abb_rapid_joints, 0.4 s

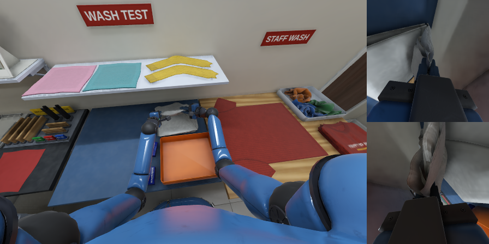R joints 2 23 80 59 -62 48, 701 -64 911, 58 74 -35, -48 -4 -88, 13. L joints -12 11 101 -3 -49 100, 679 95 910, 88 -15 -46, 47 4 88, 9. Torso joints 613. Base. Head -6 52. Camera 105 -8 1532, 61 -7 -79, -11 -99 0
T_ROB_R: MoveAbsJ [1.6,22.7,79.8,58.7,-62.1,47.7], vmax, fine, tool0;
T_ROB_R: g_MoveTo 13.1;
T_ROB_L: MoveAbsJ [-12.2,10.8,101.4,-2.8,-49.5,100.0], vmax, fine, tool0;
T_ROB_L: g_MoveTo 9.2;
Set_torso [612.6];
Set_base [0.0,0.0,0.0];
Set_head [-6.1,51.9];

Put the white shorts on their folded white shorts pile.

T_ROB_R: MoveAbsJ [1.9,19.1,84.2,54.3,-67.8,55.5], vmax, fine, tool0;
T_ROB_R: g_MoveTo 0.0;
T_ROB_L: MoveAbsJ [-12.8,8.4,104.5,-1.5,-58.3,101.8], vmax, fine, tool0;
T_ROB_L: g_MoveTo 4.9;
Set_base [-0.2,0.2,0.0];
Set_head [-6.0,52.0];
